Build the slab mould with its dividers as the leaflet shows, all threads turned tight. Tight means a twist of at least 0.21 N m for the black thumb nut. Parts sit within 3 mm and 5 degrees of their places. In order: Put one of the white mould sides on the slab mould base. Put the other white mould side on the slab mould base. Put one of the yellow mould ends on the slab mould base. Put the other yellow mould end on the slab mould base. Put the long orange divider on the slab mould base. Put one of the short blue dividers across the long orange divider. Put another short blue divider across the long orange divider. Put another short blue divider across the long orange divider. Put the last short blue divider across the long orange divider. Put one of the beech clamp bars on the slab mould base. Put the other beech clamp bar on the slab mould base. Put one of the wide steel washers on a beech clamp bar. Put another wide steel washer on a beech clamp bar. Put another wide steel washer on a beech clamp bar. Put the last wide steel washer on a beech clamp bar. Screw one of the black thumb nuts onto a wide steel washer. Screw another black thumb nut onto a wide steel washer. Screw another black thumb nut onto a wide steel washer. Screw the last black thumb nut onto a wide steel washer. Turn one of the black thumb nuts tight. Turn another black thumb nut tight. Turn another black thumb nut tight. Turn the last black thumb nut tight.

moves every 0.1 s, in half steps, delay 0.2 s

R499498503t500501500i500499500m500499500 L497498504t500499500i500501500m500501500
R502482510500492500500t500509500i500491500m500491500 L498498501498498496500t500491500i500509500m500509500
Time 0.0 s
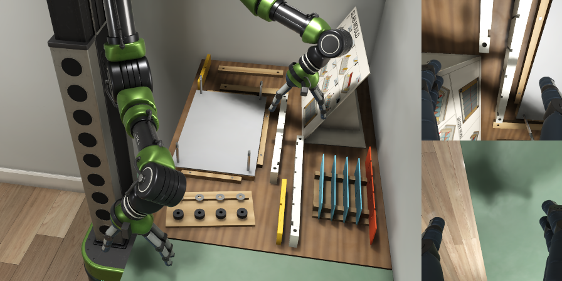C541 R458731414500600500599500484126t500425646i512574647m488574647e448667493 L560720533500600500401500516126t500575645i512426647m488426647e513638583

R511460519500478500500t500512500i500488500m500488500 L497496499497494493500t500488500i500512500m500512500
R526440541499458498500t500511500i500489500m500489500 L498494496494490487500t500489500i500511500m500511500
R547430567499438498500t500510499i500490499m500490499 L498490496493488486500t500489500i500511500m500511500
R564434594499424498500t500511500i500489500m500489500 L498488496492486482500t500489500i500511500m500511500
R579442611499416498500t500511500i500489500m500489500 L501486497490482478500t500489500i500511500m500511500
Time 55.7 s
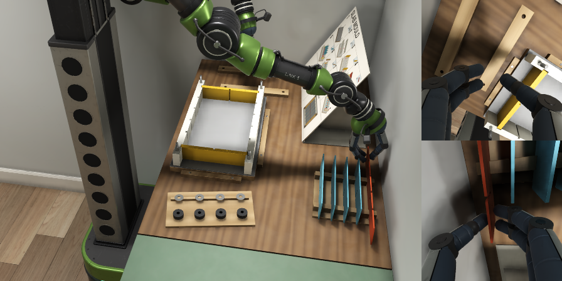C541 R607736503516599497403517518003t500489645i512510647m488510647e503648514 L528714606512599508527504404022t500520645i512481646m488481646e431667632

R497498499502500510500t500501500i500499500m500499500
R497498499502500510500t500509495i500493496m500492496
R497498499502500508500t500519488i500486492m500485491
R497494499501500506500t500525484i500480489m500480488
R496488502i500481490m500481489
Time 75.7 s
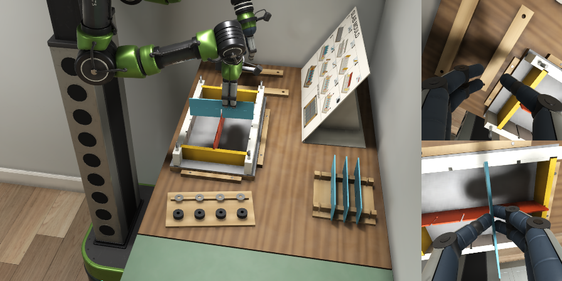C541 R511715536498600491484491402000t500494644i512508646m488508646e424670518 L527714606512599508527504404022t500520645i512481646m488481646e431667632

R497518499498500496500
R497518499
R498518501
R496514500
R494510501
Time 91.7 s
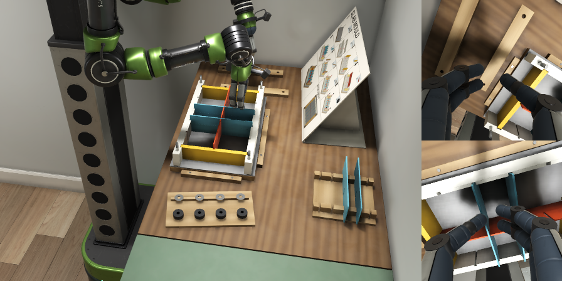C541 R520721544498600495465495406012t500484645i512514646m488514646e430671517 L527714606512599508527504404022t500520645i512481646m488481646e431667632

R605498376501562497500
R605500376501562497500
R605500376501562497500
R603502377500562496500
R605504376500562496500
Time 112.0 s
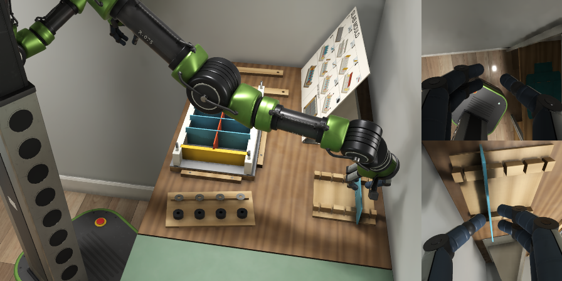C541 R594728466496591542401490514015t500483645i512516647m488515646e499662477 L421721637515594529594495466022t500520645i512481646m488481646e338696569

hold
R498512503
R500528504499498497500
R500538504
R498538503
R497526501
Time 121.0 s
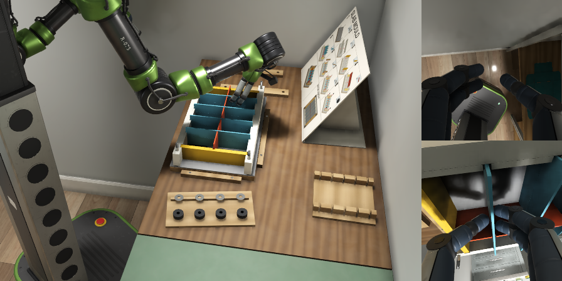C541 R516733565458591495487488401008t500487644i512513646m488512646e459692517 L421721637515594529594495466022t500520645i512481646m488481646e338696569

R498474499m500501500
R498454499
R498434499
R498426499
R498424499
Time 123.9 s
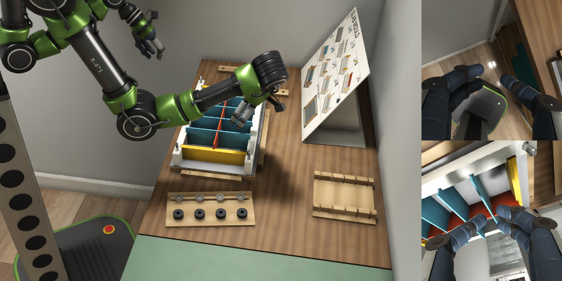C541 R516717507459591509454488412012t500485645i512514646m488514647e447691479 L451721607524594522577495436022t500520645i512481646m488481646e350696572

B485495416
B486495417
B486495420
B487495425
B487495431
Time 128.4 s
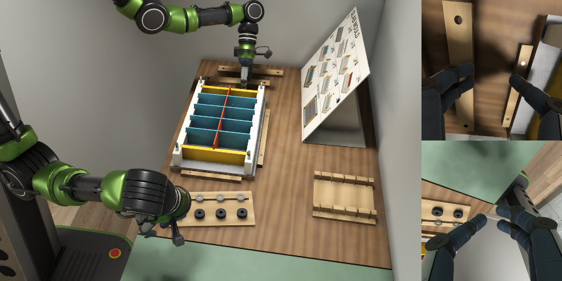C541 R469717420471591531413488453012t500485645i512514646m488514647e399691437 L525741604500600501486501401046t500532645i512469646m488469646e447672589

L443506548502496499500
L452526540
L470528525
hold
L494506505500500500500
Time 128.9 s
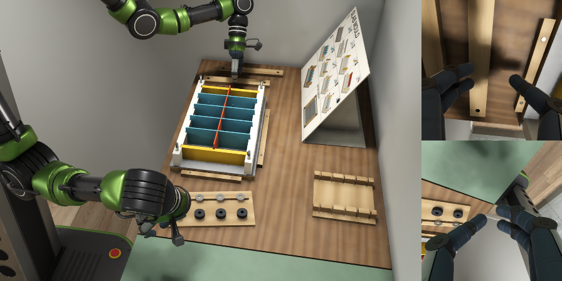C541 R469716420471591531413488453012t500485645i512514646m488514647e399691437 L516740611501600502487502401046t500532645i512469646m488469646e440677590

hold
L497498499
hold
hold
hold
hold
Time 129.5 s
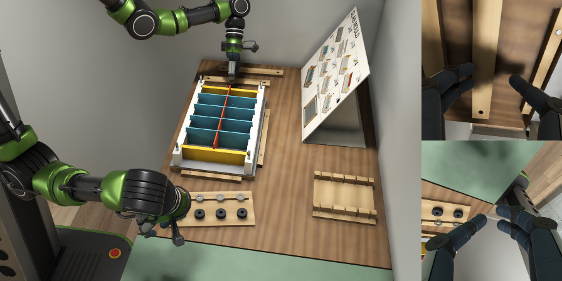C541 R469716420471591531413488453012t500485645i512514646m488514647e399691437 L515742613500600502488502401046t500532645i512469646m488469646e440677591

hold
L512478501
L525462506
L539462508
L544480510
L541500507
L534512506
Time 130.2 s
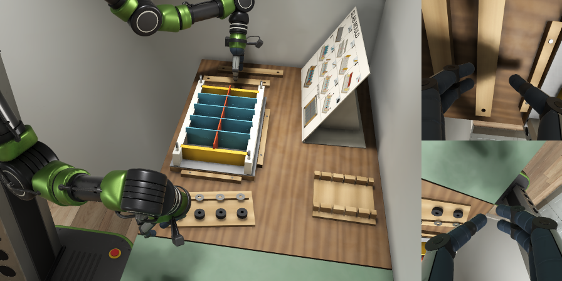C541 R469716420471591531413488453012t500485645i512514646m488514647e399691437 L519738614500600502488502401046t500532645i512469646m488469646e443674592

L522520505
L512524503
L504518500
hold
hold
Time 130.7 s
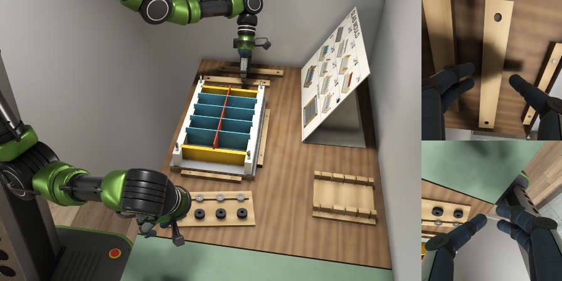C541 R469716421471591531413488453012t500485645i512514646m488514647e399691437 L525741615500600502488502401046t500532645i512469646m488469646e451665595

hold
hold
L497512499
L497526499498500501500
L497534499
L497532499
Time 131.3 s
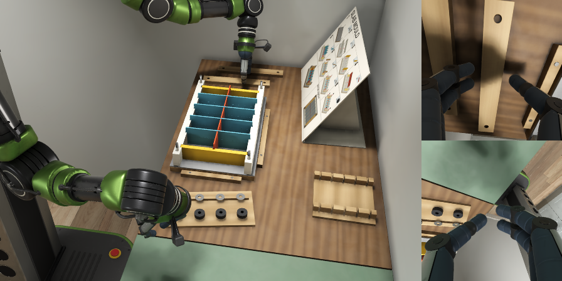C541 R469717421471591531413488453012t500485645i512514646m488514647e399691437 L525743615500600502488502401046t500532645i512469646m488469646e451665595

L497522499
hold
Lt500500501
hold
hold
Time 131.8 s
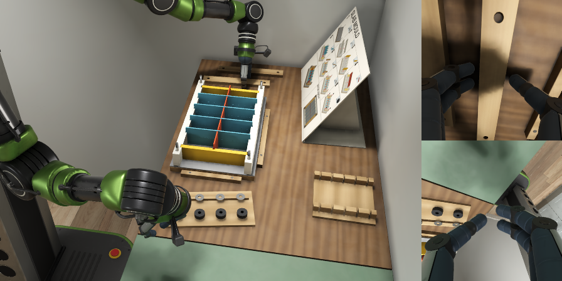C541 R469716420471591531413488453012t500485645i512514646m488514647e399691437 L526748615500600501488501401046t500532645i512469646m488469646e455659597

Lt500497500i500504500m500504500
Lt500495500i500505500m500505500
hold
Li500505500m500505500
Lt500495500i500504500m500505500
Li500504500
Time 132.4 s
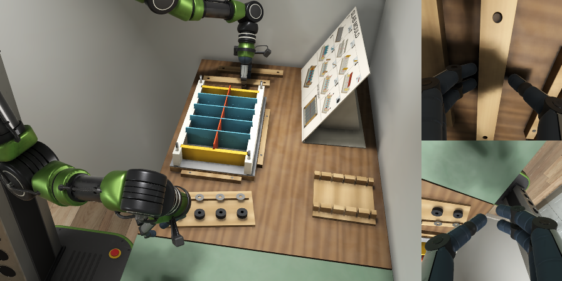C541 R469717420471591531413488453012t500485645i512514646m488514647e399691437 L526748615500600501488501401041t500531645i512473646m488473646e455659597

Lt500495500i500505500m500505500
Lt500495500m500505500
Lt500495500i500504500m500505500
Lt500495500i500505500m500502500
Lt500499500m500499500
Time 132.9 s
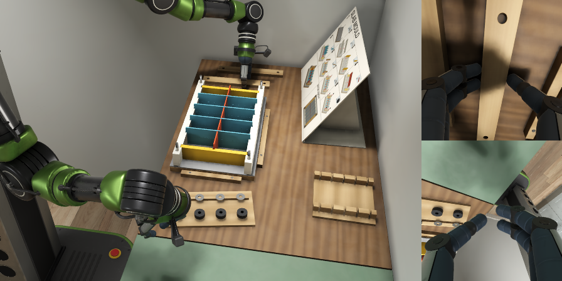C541 R469717420471591531413488453012t500485645i512514646m488514647e399691437 L526747615500600500488500401033t500529646i512479646m488479647e455659597

Lt500496499i500502499m500503499
Lt500489497i500506498m500508498
Lt500482494i500510496m500513496
Lt500480494i500512496m500513496
L496498502
L496492500t500483495
L496482500501498497500
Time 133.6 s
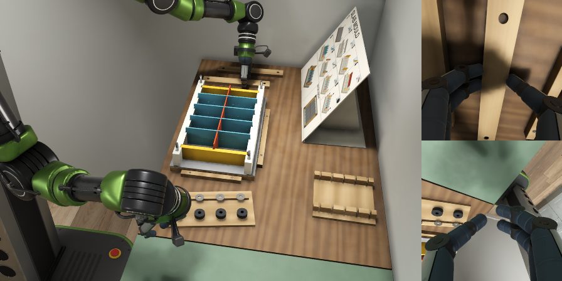C541 R469717420471591531413488453012t500485645i512514646m488514647e399691437 L526748615500600501488501401029t500527645i512481646m488481646e455659597

L497472499m500513495
L497464497503498497500
L497460497503498497500
L497454495505496496500
L498446492504494494500
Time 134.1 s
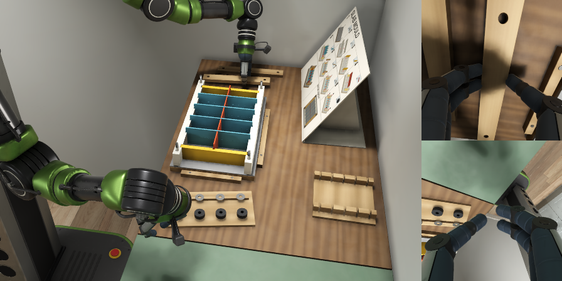C541 R469716421471591531413488453012t500485645i512514646m488514647e399691437 L526744615501600502489502401028t500527645i512481646m488481646e452664596

L501430484507494490500
L505414473508492488500
L511394453509490487500
L515378433508488485500
L519374407510488484500
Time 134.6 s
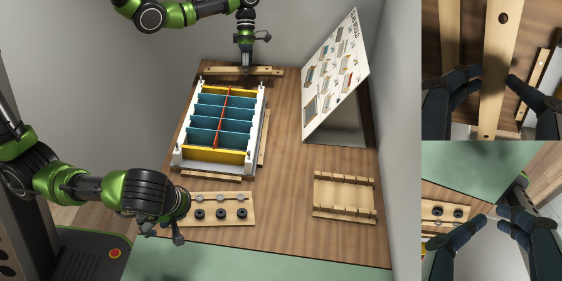C541 R469716421471591531413488453012t500485645i512514646m488514647e399691437 L527729612508599507494507400028t500527645i512481646m488481646e444674590

L520378387510488484500
L517390366509490487500
L514404355508492488500
L507420345504494489500
L500434339499494489500
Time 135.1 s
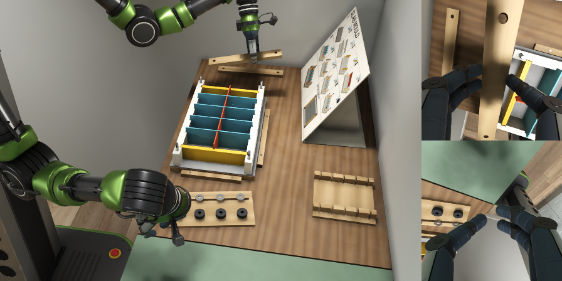C541 R469716420471591531413488453012t500485645i512514646m488514647e399691437 L531708593516598514502514401028t500527645i512481646m488481646e442678581

L491448334498496490500
L482462332494496492500
L474474329491500495500
L464486332488502499500
L456500333487504501500
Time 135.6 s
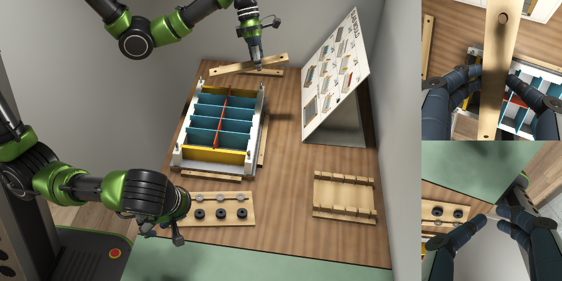C541 R469717420471591531413488453012t500485645i512514646m488514647e399691437 L531696560522596515506514401028t500527645i512481646m488481646e441680568

L448510337486506502500
L439524341484508508500
L434538348483512510500
L426554356485516516500
L425570367489518518500
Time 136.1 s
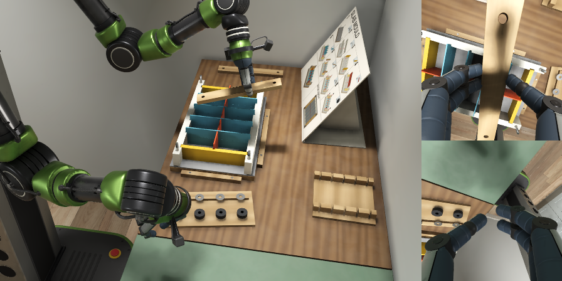C541 R469717420471591531413488453012t500485645i512514646m488514647e399691437 L522698527521598506503505400028t500527645i512481646m488481646e436684556

L432586386495520522500
L441596411500520524500
L457594441504518522500
L472584464507516519500i500513495m500514495
L486556484
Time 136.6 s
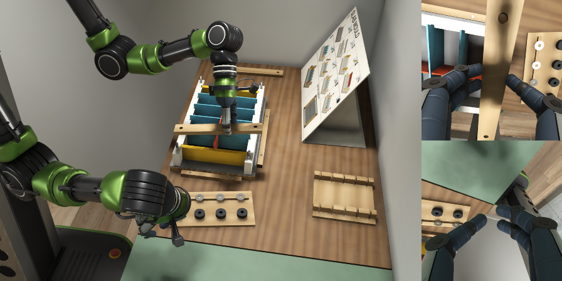C541 R469717420471591531413488453012t500485645i512514646m488514647e399691437 L507715501506600500489500401028t500527645i512481646m488481646e429686548

L493530494
hold
hold
hold
hold
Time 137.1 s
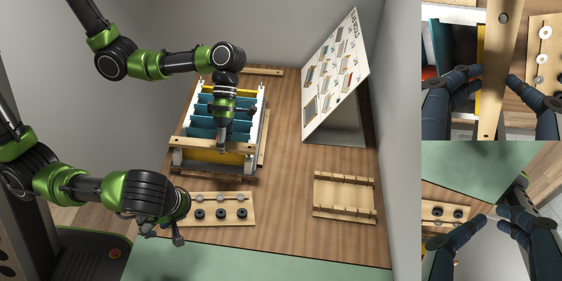C541 R469717420471591531413488453012t500485645i512514646m488514647e399691437 L506723499501600502485502401028t500527645i512481646m488481646e430686547

hold
hold
L500498504
L498498505
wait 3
L500500504500498504500
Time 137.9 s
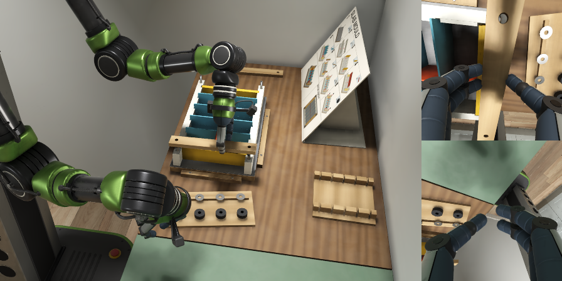C541 R469717420471591531413488453012t500485645i512514646m488514647e399691437 L506723499501600502485502401028t500527645i512481646m488481646e429686547

L501502506501498506500
L501506506501498506500
L500512504
L499516503
L499520503
L497524503
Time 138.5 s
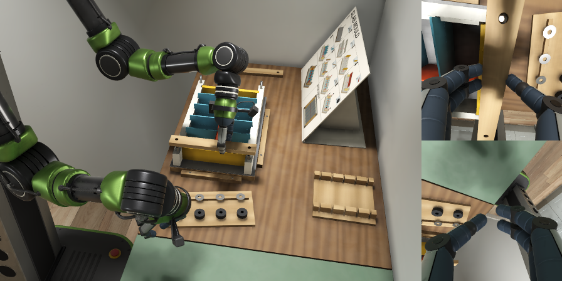C541 R469717420471591531413488453012t500485645i512514646m488514647e399691437 L506724500498600502486502401028t500527645i512481646m488481646e431685547

L496524502
L496518502
hold
hold
hold
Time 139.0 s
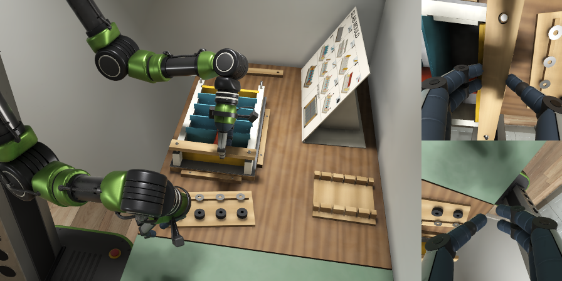C541 R469717420471591531413488453012t500485645i512514646m488514647e399691437 L506729500498600502486502401028t500527645i512481646m488481646e430686548

Lt500484496
hold
L498502501
L498510501502500499500
L498514501
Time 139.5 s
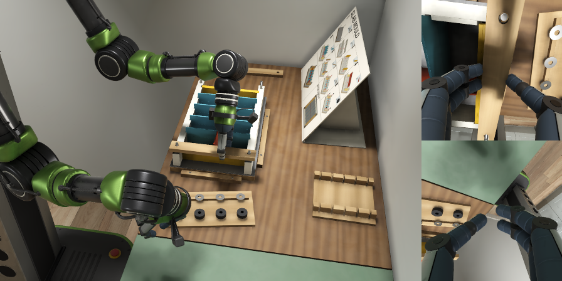C541 R469717420471591531413488453012t500485645i512514646m488514647e399691437 L506729500498600502486502401028t500527645i512481646m488481646e430686548

hold
hold
hold
Lt500488497i500510497m500511496
Lt500496499i500503499m500504499
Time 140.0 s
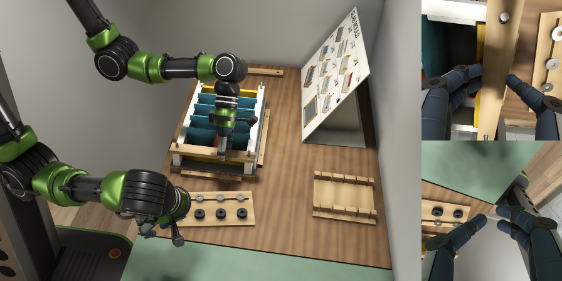C541 R469717420471591531413488453012t500485645i512514646m488514647e399691437 L506731500498600503486503401029t500527645i512481646m488481646e430686547

Lt500501500i500499500m500499500
Lt500502500i500498500m500498500
Lt500503500i500497500m500497500
Lt500504500i500496500m500496500
Lt500507500i500488500m500489500
Lt500504500i500487500m500487500
Lt500500501i500487500m500488499
Lt500498500i500496500m500496500
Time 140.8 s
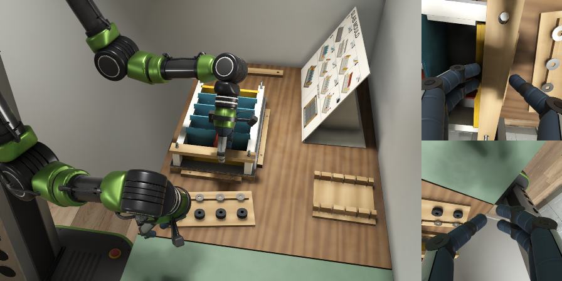C541 R469717420471591531413488453012t500485645i512514646m488514647e399691437 L506731500498600503486503401046t500534645i512471646m488471647e430686547

Li500501500m500501500
hold
L499494503m500503500
L499476503
L503454505501500497500m500501500
L522440519503506488500
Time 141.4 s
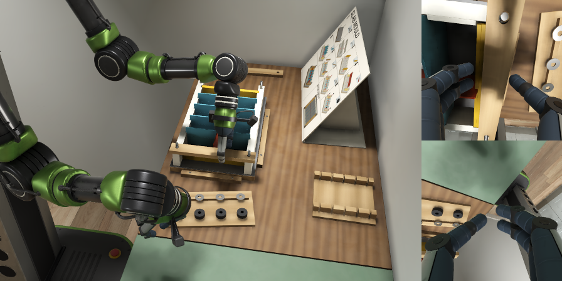C541 R469717420471591531413488453012t500485645i512514646m488514647e399691437 L506731500498600503486503401047t500532645i512468646m488468646e430686547

L548436537505514478500
L580442562510524465500
L602450583516534453500
L615458596522540448500
L617462605526546446500
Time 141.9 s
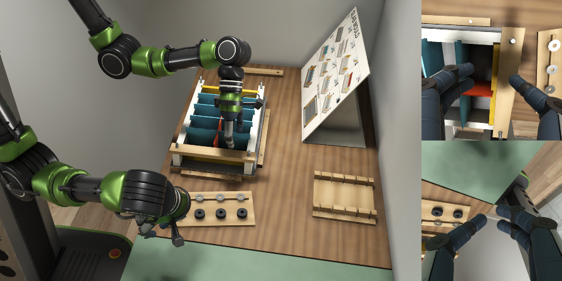C541 R469717420471591531413488453012t500485645i512514646m488514647e399691437 L517719508515599507476510403046t500532645i512468646m488469646e433684548

L614464608528548447500
L609466612534552449500
L603468613537556452500
L597468614543562454500
L589468615546566457500
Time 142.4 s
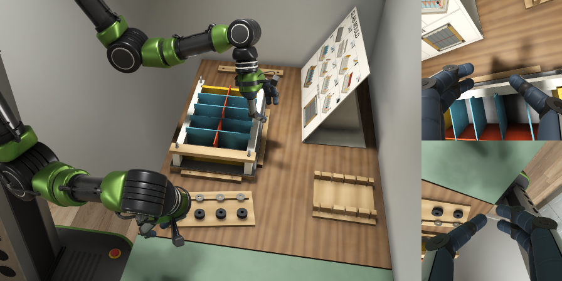C541 R469717420471591531413488453012t500485645i512514646m488514647e399691437 L541712529552584513455541421046t500532645i512468646m488469646e438682553

L581472617550570461500
L569478616553572467500
L557484613555574472500
L542494610557576480500
L528502608559578486500
